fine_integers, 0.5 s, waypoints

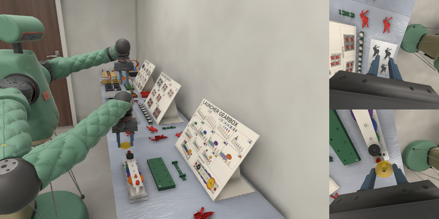R 522 -354 103, 0 0 -100, -100 5 0, 46. L 567 52 291, 0 0 -100, -100 -3 0, 25. Base. Camera 449 -1209 613, 27 89 -37, 96 -28 3
52238,-35403,10276,-21685,22688,39,4637,56727,5238,29112,22487,-21921,11,2497,0,0,0

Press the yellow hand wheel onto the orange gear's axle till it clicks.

53528,-49887,10703,-24081,20282,-56,3646,56755,5256,29102,22488,-21921,-4,2497,-3,-5,-1
